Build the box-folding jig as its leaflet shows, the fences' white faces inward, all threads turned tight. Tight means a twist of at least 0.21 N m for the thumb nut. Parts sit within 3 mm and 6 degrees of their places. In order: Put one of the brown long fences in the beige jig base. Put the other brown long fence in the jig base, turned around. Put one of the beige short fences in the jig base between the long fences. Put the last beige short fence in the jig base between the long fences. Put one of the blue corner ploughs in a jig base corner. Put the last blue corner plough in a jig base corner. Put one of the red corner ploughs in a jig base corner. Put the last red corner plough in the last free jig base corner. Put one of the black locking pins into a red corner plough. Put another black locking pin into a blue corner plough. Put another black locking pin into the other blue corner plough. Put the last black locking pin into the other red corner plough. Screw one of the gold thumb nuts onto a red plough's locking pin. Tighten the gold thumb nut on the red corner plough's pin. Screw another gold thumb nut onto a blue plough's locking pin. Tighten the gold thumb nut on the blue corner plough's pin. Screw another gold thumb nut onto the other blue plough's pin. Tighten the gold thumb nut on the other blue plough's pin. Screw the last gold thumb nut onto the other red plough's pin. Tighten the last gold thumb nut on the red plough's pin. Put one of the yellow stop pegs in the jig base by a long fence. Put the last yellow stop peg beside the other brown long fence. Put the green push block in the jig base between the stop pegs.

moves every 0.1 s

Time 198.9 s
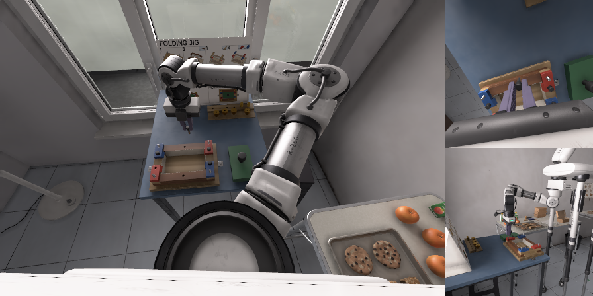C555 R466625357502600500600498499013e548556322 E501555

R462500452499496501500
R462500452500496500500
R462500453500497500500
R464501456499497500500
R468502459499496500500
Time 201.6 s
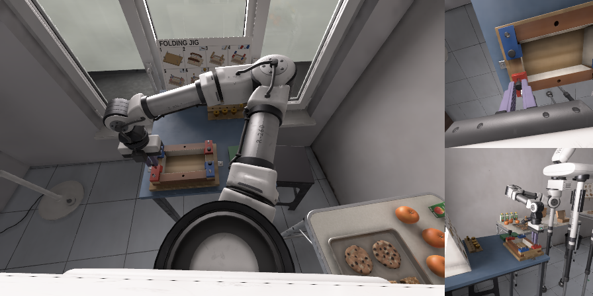C555 R439633326501600501600499508013e526557332 E501555

R500504500
R500504500
R500504500
R500503500
hold
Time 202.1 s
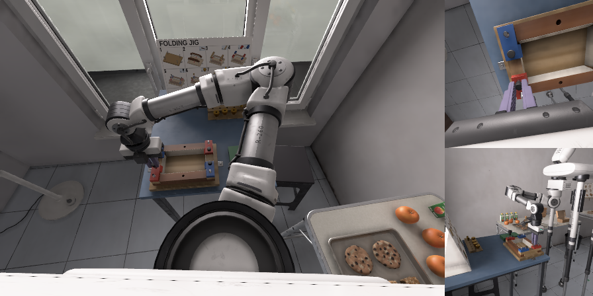C555 R439635326501600501600499508013e526558333 E501555

R500501500
R500502500
R500503500
R500504500
R500504500
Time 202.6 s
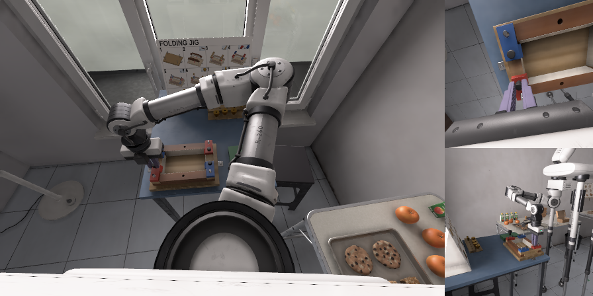C555 R439637326501600501600499508013e526558333 E501555

R500504500
R500504500
R500504500
R500503500
R500503500
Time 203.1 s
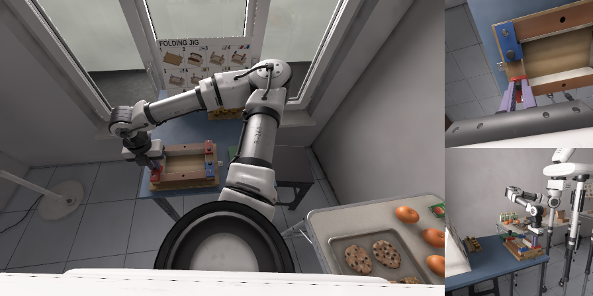C555 R439639326501600501600499508013e526559333 E501555

hold
R500500500
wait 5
R500500500500500500514
hold
hold
hold
hold
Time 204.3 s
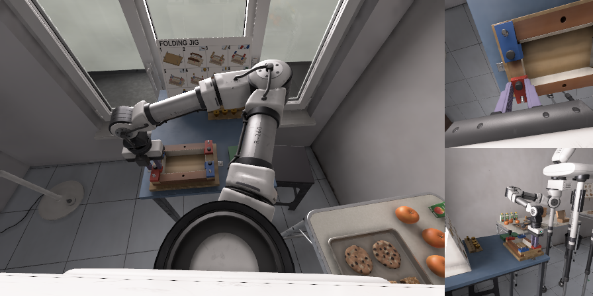C555 R439639326501600501600499508027e526559333 E501555

hold
hold
hold
R503489502500500500520
R508479507
R521481520500502500500
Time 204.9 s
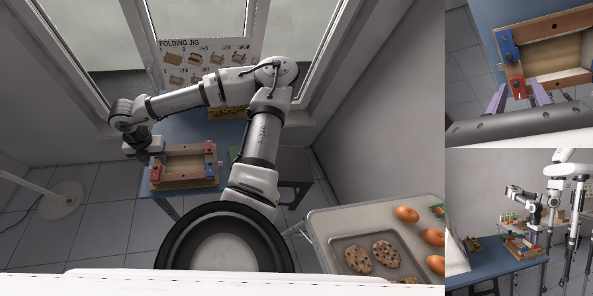C555 R442633328501600501600499508047e528557332 E501555

R534489533500503500500
R542496540500504500500
R545499541500504500500
R546500542500503500500
R546500543500503500500
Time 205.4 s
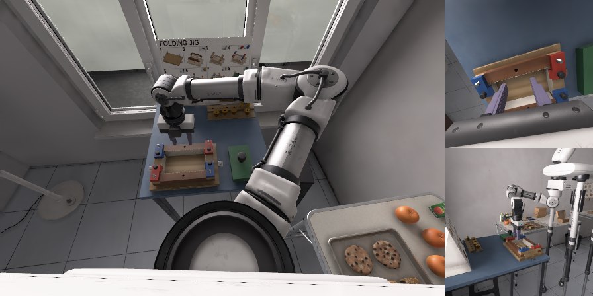C555 R466631349501600500600499501047e548557322 E501555

R546500543500504499500
R546500543500504499500
R545500543501504500500
R546500543501504500500
R546500542500504500500
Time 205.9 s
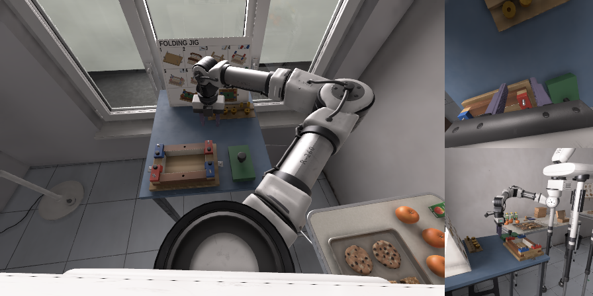C555 R491631373501600499600499494047e558559315 E501555

R545500542500504500500
R545500543501504499500
R546500543501503499500
R546500543500503500500
R545501543500504500500
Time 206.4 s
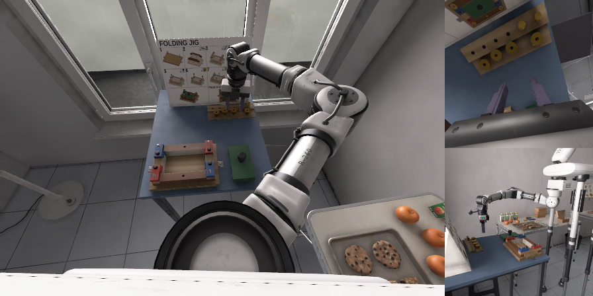C555 R517631395500600498599499487047e558563316 E501555

R543502542501504499500
R540504538501503499500
R528511527501502500500
R515516516
R506515508501501499500
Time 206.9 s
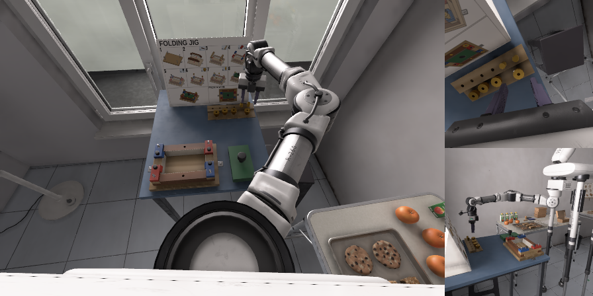C555 R533637409500600499598500483047e551569322 E501555

R501510503
hold
hold
hold
R500511500
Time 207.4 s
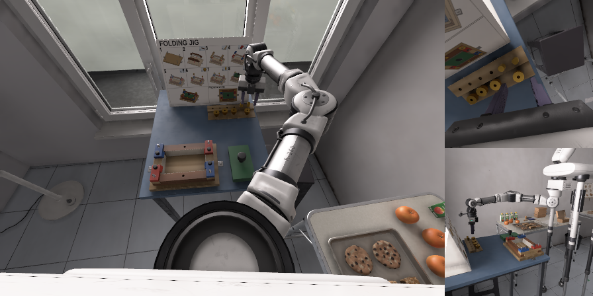C555 R533639410501600499598499482047e551570322 E501555

R499522500
R499526500
R500523500
R500517500
R500510500
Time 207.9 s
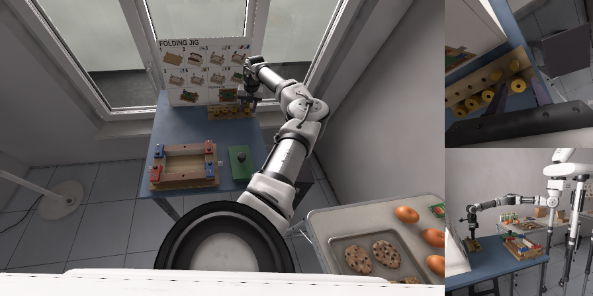C555 R533650410501600499598499482047e550576323 E501555

hold
hold
hold
R500500500500500500467
hold
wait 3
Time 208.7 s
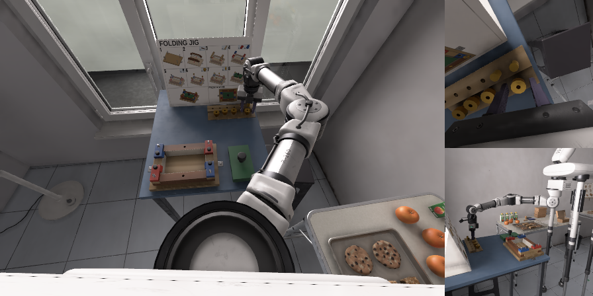C555 R533651410501600499598499482036e550577323 E501555

hold
hold
hold
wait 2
R500489500
R500476500
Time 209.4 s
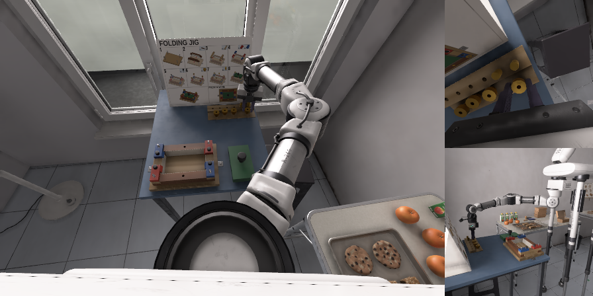C555 R533648410501600499598499482028e550576323 E501555

R500462500
R499454498500499500500
R491455488499493500500
R481462475499487500500
R472478464500482500500
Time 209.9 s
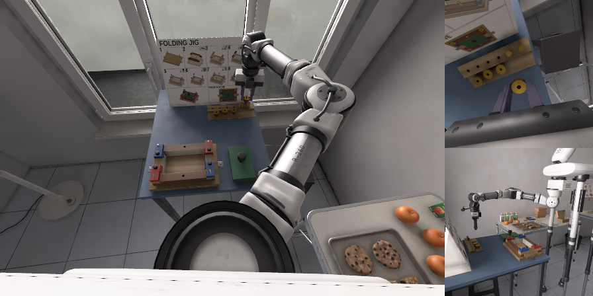C555 R527626403501600500600499495028e554564319 E501555

R467493457500478500500
R464500454499476501500
R463501453499475501500
R463500453499475500500
R463500453499475500500
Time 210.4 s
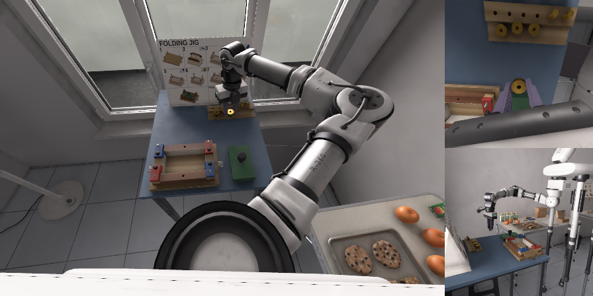C555 R507625378502600500592498540028e564559310 E501555

R464501454499475501500
R464501454500476501500
R466501456500477500500
R469503461499480500500
R477507472499485501500
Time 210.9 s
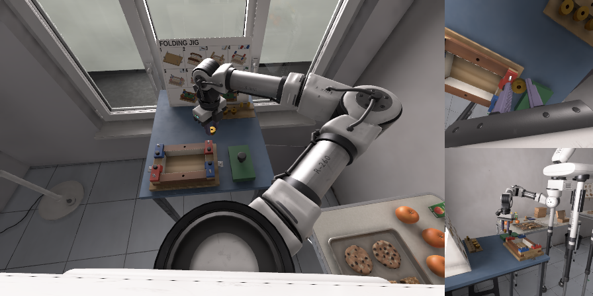C555 R489626356501600500568499573028e565558308 E501555

R486510483499491501500
R493509492499495500500
R498507497500498500500
R500504500
hold
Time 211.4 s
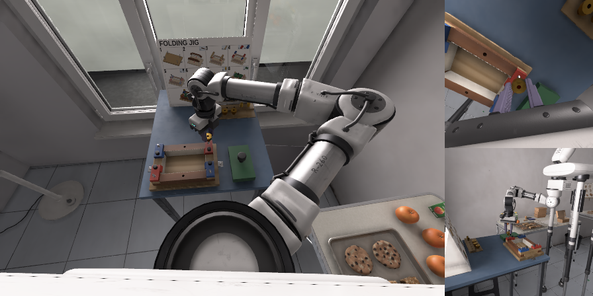C555 R487630353501600500563500577028e565560309 E501555

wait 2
R500500500
R500501500
R500502500
R500504500
R500504500
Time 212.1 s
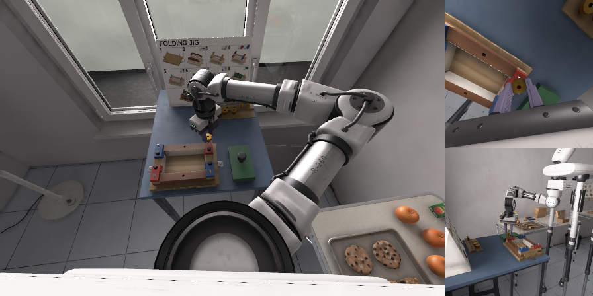C555 R487631353501600500563500577028e565561309 E501555

R500503500
R500502500
R499502500
R499502499
R500502500
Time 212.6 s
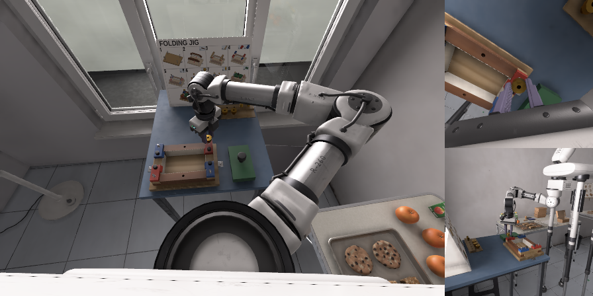C555 R487633353501600500563500577028e564562310 E501555

R500503500
R500503500
R500503500
R500502500
R500502500
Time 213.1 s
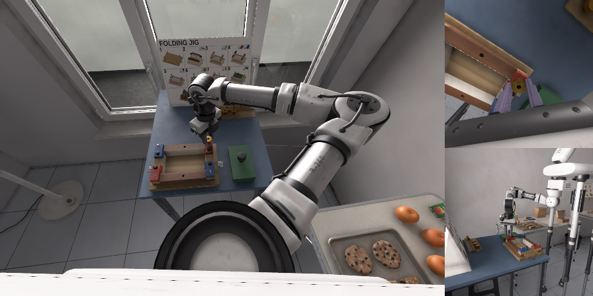C555 R487634353501600500563500577028e564562310 E501555

R500501500
R500502500
R500503500
R500500500
hold
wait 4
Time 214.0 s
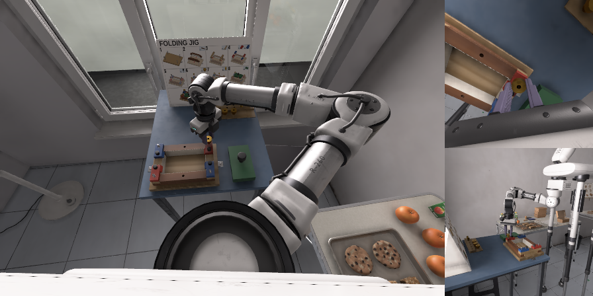C555 R487634353501600500563500577028e564562310 E501555

R500500500500507500500
R500500500499517500500
R500500500499533500500
R500500500499548500500
R500500500499556500500
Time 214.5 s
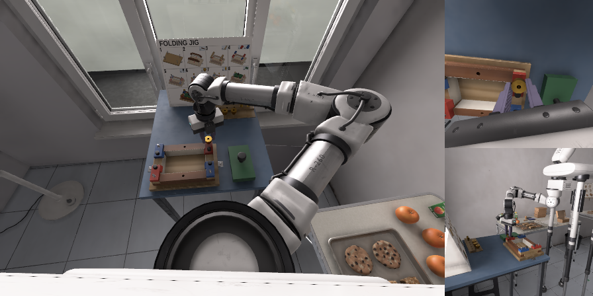C555 R487634353501600499595499530028e564561310 E501555

R500501500499557501500
R500501500500557501500
R500501500499557500500
R499501500499557500500
R499501500499557500500
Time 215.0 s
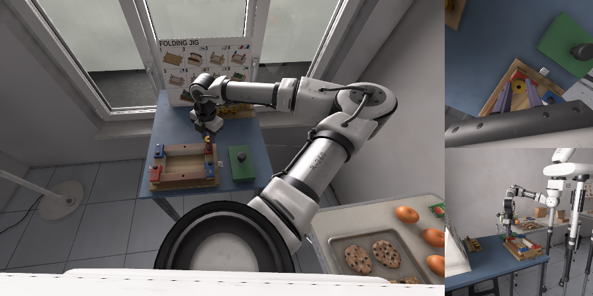C555 R487634353500600499571499430028e563558310 E501555

R499500500499557500500
R499500500499557500500
R499500500500557500500e500495499
R499500500500558501500
R499500500499558501500
